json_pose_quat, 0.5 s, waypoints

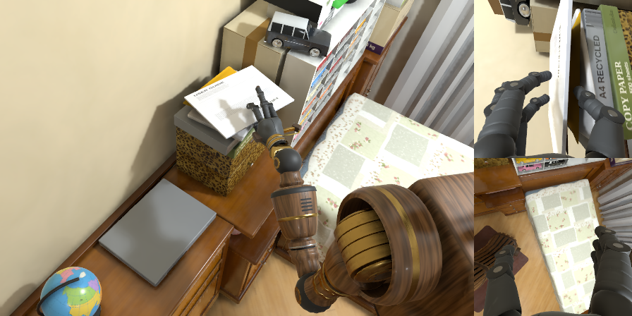R 418 -368 621, 43 2 -90, 51 -83 23, 126, tips 0 -75 145, 23 74 147, 0 74 147, -23 74 147. L 666 256 416, 99 11 -12, -12 -1 -99, 100, tips 0 43 144, 23 -11 148, 0 -75 146, -23 -12 148. Camera -181 606 1291, 59 -22 -78, -22 -97 11
{"right": {"position": [0.418, -0.368, 0.621], "rotation": [0.057, 0.932, 0.286, 0.215], "gripper": 0.126, "thumb": [0.000, -0.075, 0.145], "index": [0.023, 0.074, 0.147], "middle": [0.000, 0.074, 0.147], "ring": [-0.023, 0.074, 0.147]}, "left": {"position": [0.666, 0.256, 0.416], "rotation": [0.497, -0.557, 0.497, -0.442], "gripper": 0.100, "thumb": [0.000, 0.043, 0.144], "index": [0.023, -0.011, 0.148], "middle": [0.000, -0.075, 0.146], "ring": [-0.023, -0.012, 0.148]}}

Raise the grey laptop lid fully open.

{"right": {"position": [0.419, -0.366, 0.621], "rotation": [0.055, 0.932, 0.286, 0.215]}, "left": {"rotation": [0.500, -0.555, 0.495, -0.444], "gripper": 0.093, "thumb": [0.000, 0.036, 0.145], "index": [0.023, -0.008, 0.147], "middle": [0.000, -0.074, 0.147], "ring": [-0.023, -0.010, 0.148]}}
